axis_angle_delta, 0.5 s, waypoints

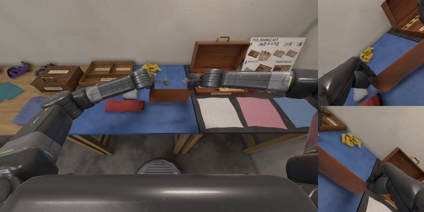R 529 -188 161, 14 1 -99, 99 9 14, 0, tips 15 39 125, 22 52 126, 5 51 126, -13 47 121, -28 49 109. L 528 43 160, 14 -1 -99, -99 8 -14, 0, tips 15 -39 125, 23 -51 126, 3 -51 125, -13 -47 122, -28 -49 109. Base. Head 0 54. Camera 68 -1 624, 58 0 -82, 0 -100 0

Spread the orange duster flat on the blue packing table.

right position: 0.0 0.0 0.0; gripper: 0.0; thumb: 0.2 2.3 -0.9; index: -0.2 -1.4 -0.5; middle: 0.0 -0.6 -0.3; ring: 0.0 0.0 0.0; little: 0.1 0.0 0.0
left position: 0.0 0.0 0.0; thumb: 0.2 -2.4 -1.0; index: -0.3 1.3 -0.5; middle: 0.0 0.4 -0.2; ring: 0.0 0.0 0.0
base: 0.0 0.0 0.0
